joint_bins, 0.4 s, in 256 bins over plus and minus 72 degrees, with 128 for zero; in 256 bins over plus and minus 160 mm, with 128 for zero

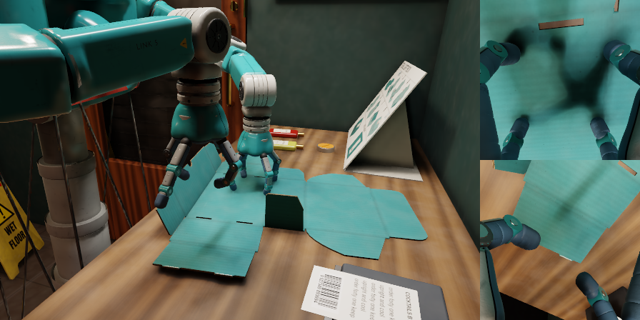R joints 51 47 -51 111 69 -98 80, 412 -208 124, 0 1 -100, 97 -26 0, 46, tips 0 -30 111, 95 0 109, 0 30 111, -96 0 108. L joints 63 20 -74 76 67 -80 -73, 454 56 15, 0 0 -100, 77 64 0, 95, tips 0 54 123, 51 0 123, 0 -54 123, -53 0 123. Torso joints 479. Base. Camera 563 -654 340, -19 92 -35, 98 20 1

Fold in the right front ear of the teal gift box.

128 128 128 128 128 128 128 115 128 121 134 123 128 133 128 136 134 133 128 132 128 128 128 128 128 128 128 194 128 128 128 130 128 128 128 129 129 128 128 128 128 128 128 128
